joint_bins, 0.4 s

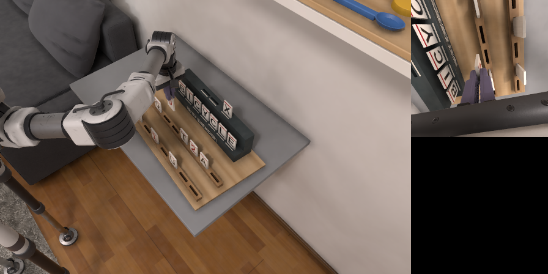R joints 51 107 -97 103 -75 80 -43, 742 2 157, 0 0 -100, -100 -4 0, 5. Torso joints 596. Base. Camera 422 -733 987, 32 50 -81, 84 -54 0

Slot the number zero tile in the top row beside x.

112 127 130 67 134 147 86 0 128 128 128 128
